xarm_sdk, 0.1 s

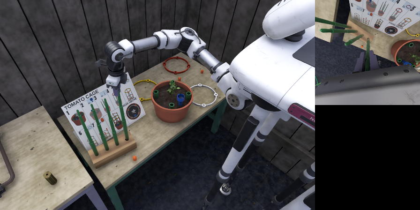R 655 364 460, 9 6 -99, 59 -81 0, 13. Base. Camera -2 678 1153, 51 -43 -74, -65 -76 0
arm.set_servo_cartesian([655.2, 363.6, 460.3, -180.0, -6.2, 36.0])
arm.set_gripper_position(103)
base.move(0.0, 0.0, 0.0)

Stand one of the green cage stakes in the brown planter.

arm.set_servo_cartesian([665.7, 331.2, 490.4, -180.0, -6.1, 34.7])
arm.set_gripper_position(0)
base.move(0.1, -0.1, 0.0)
